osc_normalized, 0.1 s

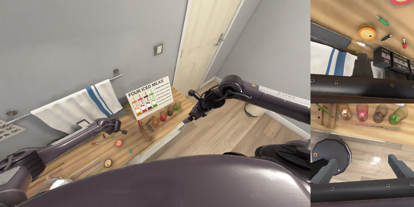R 388 -275 333, 20 16 -97, 64 -77 0, 110. L 496 265 134, 41 42 -81, -78 63 -7, 0. Base. Camera 127 -14 882, 57 -10 -82, -18 -98 0

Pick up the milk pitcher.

[0.000, 0.000, 0.000, 0.000, 0.000, 0.000, -1.00, -0.026, 0.116, -0.028, -0.063, -0.007, 0.120, 1.00, 0.000, 0.000, 0.000]
